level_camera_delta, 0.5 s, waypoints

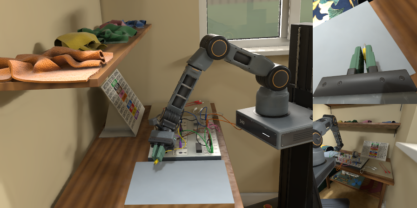R -35 593 1185, -32 55 -77, -92 0 38, 9. Base. Camera 676, -2 31 95, 100 6 0

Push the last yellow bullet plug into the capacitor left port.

R543411548552470501491 B500500500
